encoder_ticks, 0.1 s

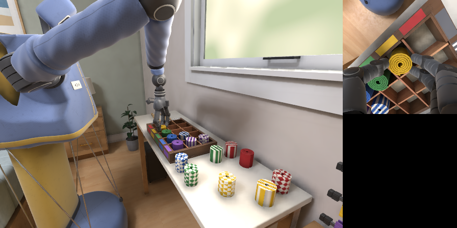R joints 113 25 -115 128 -66 7 128, 571 -50 75, 0 0 -100, 48 88 0, 44, tips 0 -34 177, 15 33 178, -15 33 178. Torso joints 587. Base. Camera 530 -929 434, 11 94 -31, 99 -12 -3
3331,2333,742,3499,1293,2133,3508,44,0,-34,177,15,33,178,-15,33,178,587,0,0,2048

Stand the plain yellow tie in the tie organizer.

3332,2333,742,3499,1292,2133,3508,52,0,-39,177,15,37,178,-15,38,178,587,0,0,2048
